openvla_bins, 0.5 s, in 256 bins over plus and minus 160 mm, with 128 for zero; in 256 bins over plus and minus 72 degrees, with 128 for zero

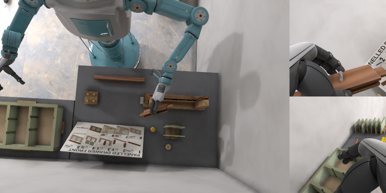R -634 -54 1091, 25 86 45, -97 23 10, 96, tips 15 -12 123, 21 106 124, 4 106 125. L 52 66 1155, -12 82 56, 29 -51 81, 32, tips 15 -23 124, 24 -71 126, 6 -69 125. Base. Camera 2244, 0 -12 -99

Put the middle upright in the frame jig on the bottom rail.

128 128 128 128 128 128 255 128 128 128 128 128 128 128 128 128 171 109 155 117 170 151 45 128 128 128 128 128 128 128 128 128 128 128 128
